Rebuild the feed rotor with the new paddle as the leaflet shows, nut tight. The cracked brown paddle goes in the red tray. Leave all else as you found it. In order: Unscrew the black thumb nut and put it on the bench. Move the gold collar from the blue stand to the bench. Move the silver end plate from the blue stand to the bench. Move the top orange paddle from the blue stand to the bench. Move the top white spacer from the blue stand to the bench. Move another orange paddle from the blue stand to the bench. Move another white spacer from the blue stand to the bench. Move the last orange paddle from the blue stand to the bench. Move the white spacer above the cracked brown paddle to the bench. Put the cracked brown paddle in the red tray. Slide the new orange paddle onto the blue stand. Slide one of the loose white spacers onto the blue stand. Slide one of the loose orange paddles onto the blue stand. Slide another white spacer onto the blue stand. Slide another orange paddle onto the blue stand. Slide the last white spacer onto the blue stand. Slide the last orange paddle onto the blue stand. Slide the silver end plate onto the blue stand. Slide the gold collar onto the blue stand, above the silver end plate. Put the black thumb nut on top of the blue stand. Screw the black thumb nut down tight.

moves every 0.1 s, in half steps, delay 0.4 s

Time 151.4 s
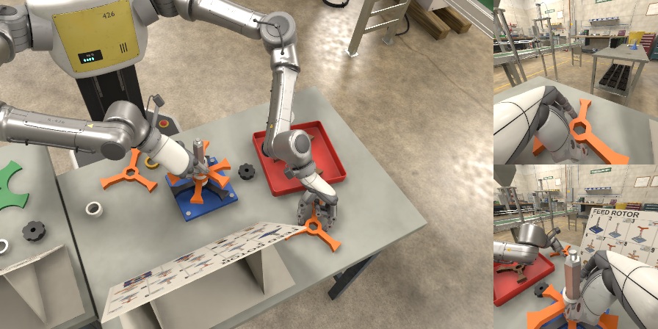C556 R481713395539584537569500427025t514521634i516575635m507548568r489547560e358655387 L561743370488584447402500522032t513484634i516419635m506453580r489456571e531680490

R485476492t499497500m500498508r500497507 Lt501496500
R471460482t500501500m499500507r500498507 Lt501495500
R448464475500502500500m499500505 Lt501495500
R425478470500506500500t500501500r500500503 Li500504499
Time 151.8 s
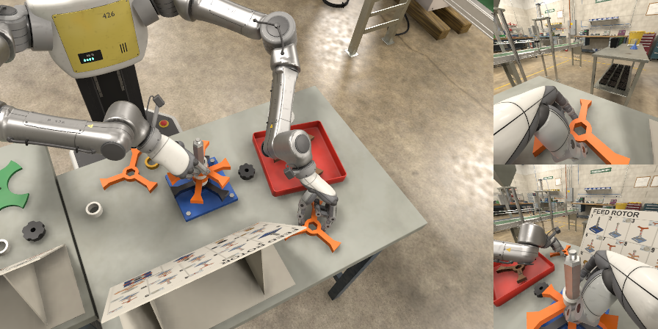C556 R481713395539584537569500427032t513516634i516581636m507547570r489546562e358655387 L561743370488584447402500522029t513482634i516422635m506453580r489456571e531680490

R409500471500508500500e415498498 Lt501489498i501513497m500500497r500500498
R403520474500508500500e413504500 L496494503t501481496i502520495r500500497
R404532476500508500500e418508504 L496472503t502478495i503521495m500500496r500500497
R404534477500508502500 L493444505500502500500t502478495i503521495m500500497r500500497
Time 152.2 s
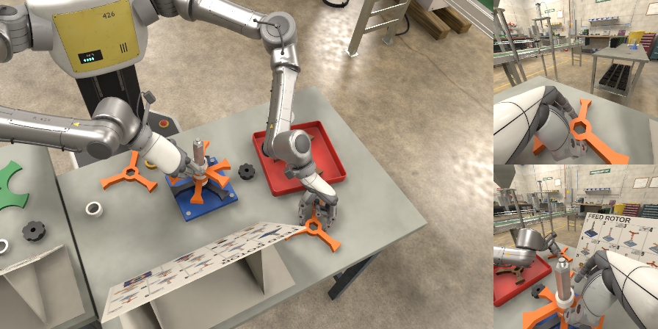C556 R473706391540584536567500426034t513516634i516586635m506547579r489543570e347653386 L561743370488584447402500522027t514480634i516420636m506453580r489456571e531680490

R402536478502510502500 L475426520500510500500t501478495m500500497r500500497e507452523
R404538477500510500500 L456420535500516500500t502479495m501500497r500500497e512442545
R406538479500508500500 L444426546500520500500t502479495m501500497r500499497e516450552
R406540477500508502500 L437432552500524500500t502479495m500500497r500499497e514454559
